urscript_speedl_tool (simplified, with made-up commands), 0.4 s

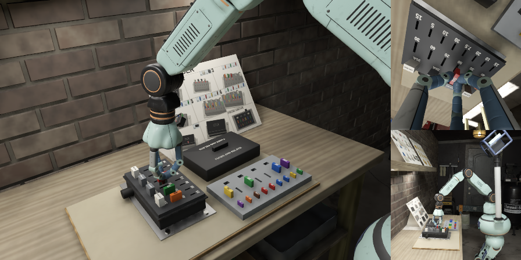R -113 449 666, -10 99 -5, 54 1 -84, 3, tips 0 -12 145, 5 7 143, -5 7 143. Base. Camera 555, -3 44 90, 100 6 0

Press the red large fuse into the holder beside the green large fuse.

speedl(in_tool([0.004, 0.000, 0.033, 0.00, 0.00, 0.00]), a=5)
rq_move(208)
set_thumb([0.000, 0.000, 0.000])
set_index([0.000, 0.000, 0.000])
set_middle([0.000, 0.000, 0.000])
set_base([0.000, 0.000, 0.000])
